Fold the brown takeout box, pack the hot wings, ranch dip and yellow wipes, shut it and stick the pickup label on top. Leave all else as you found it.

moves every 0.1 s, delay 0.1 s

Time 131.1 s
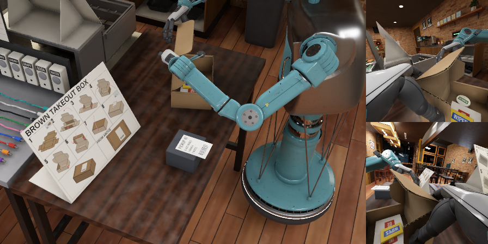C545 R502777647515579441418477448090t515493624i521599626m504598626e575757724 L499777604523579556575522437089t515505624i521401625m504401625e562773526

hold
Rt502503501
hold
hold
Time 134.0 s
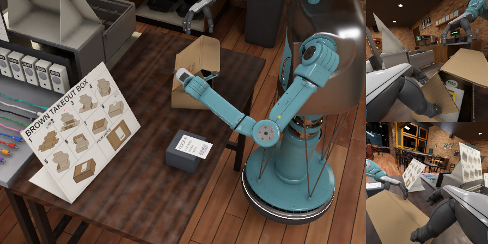C545 R523768646507586449403494476081t515499624i521595625m504595626e582746735 L513794598524579557574523437071t515495625i521409626m504409625e576783517

R508503474505508498500t500504500i500496500m500495500 Lt501498500i499506500m500501500
R506506471506507498500i500497500 Lt501496500
R504507471506507498500t500503500i500496500m500495500
R503505480504505499500t500503500i500496500m500495500 Lt501497500i499505500m500502500
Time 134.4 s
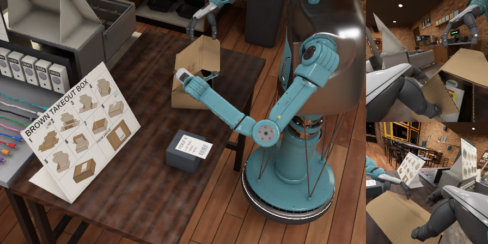C545 R526770635505590456401499487071t515504625i521590626m504591626e572746725 L513794598524579557574523437070t515494625i521409625m504409625e576783517

Rt500503500
Rt500504500i500498500m500498500 Lt501500500i499503500m500501500
Rt499500500 Lt501502500
R500501500t500501500i500498500m500499500 Lt500503500i500502500m500499500
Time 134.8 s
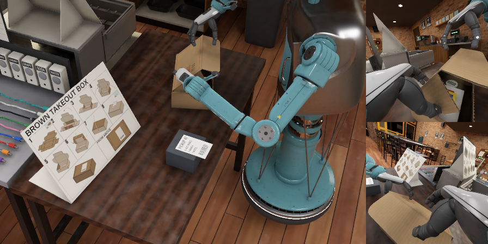C545 R526771631504591458400499490064t515507625i521586626m504587626e570746722 L513794598524579557574523437070t515494625i521409625m504409625e576783517

R503507499i500499500 Li500501500
R506513499500499500500t500503500i500498500
R505516500500499501500t500509500i500495500m500497500e505506504 Lt501499500i500504501m500501500
R503517500500499502500t500500499i500501500m500500499 Lt501495500i499506501m500502500
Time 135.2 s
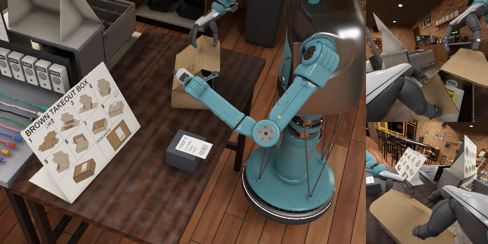C545 R528774631504591458401499489061t515509625i521584626m504586626e571748723 L513794598524579557574523437074t515496625i521408625m504408625e576783517

R501518500500500507500t500498500m500501500
R498519500500500511500t500497500i500502500m499500500 Lt501495500i499506500m500502500
R497517500501500513500m500499500 Lt501495500m500503500
R496514500501500514500t499502500i500498500m500498500 Lt501497500i500504500
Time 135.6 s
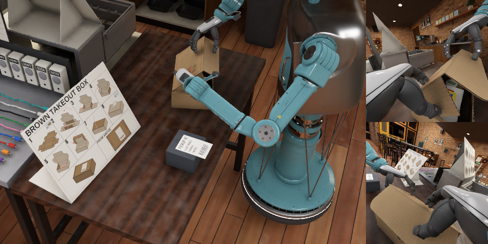C545 R527782631494591458401488489062t516508625i521585626m504585625e574754724 L513795598524579556574522437068t515494625i521412626m504410625e576783517

R496512501501500513500i500499500m500499500
R495510501500500512500t499507500i500496500m500498500 Lm500502500
R496507501500500508500i500497500 Lt501499500
Rt499507500i500497500
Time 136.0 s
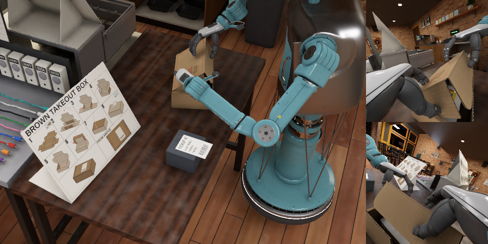C545 R526786631478589459405471488058t516510625i521582626m504583625e577759725 L513795598524579556574522437065t514493624i521414626m504412625e576783517

Lt501500500i500500499
Rt499506500i500497500m500497500
Rt499500500i500501500m500499500
Lt501500500
